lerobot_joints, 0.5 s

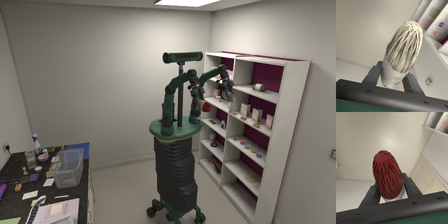R joints 77 -3 70 63 7 92 -9, 465 -203 724, 43 3 -90, -8 100 0, 49. L joints 44 -1 48 63 -2 92 -7, 468 175 726, 44 2 -90, 16 98 10, 48. Torso joints 877. Base. Camera 1362 -1333 1210, -70 62 -35, 66 75 1
{"right_j1.pos": 76.7, "right_j2.pos": -2.7, "right_j3.pos": 70.2, "right_j4.pos": 63.3, "right_j5.pos": 6.7, "right_j6.pos": 92.4, "right_j7.pos": -8.5, "right_grip.pos": 44, "left_j1.pos": 43.8, "left_j2.pos": -0.7, "left_j3.pos": 47.9, "left_j4.pos": 62.8, "left_j5.pos": -2.3, "left_j6.pos": 91.7, "left_j7.pos": -6.8, "left_grip.pos": 44, "t1.pos": 876.7, "forward.pos": 0.0, "left.pos": 0.0, "turn_left.pos": 0.0}

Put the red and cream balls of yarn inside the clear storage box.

{"right_j1.pos": 76.5, "right_j2.pos": -2.5, "right_j3.pos": 70.8, "right_j4.pos": 63.3, "right_j5.pos": 6.1, "right_j6.pos": 92.4, "right_j7.pos": -7.9, "right_grip.pos": 40, "left_j1.pos": 44.0, "left_j2.pos": -0.6, "left_j3.pos": 47.6, "left_j4.pos": 62.8, "left_j5.pos": -2.0, "left_j6.pos": 91.6, "left_j7.pos": -7.2, "left_grip.pos": 40, "t1.pos": 876.8, "forward.pos": -56.5, "left.pos": -49.1, "turn_left.pos": -16.2}
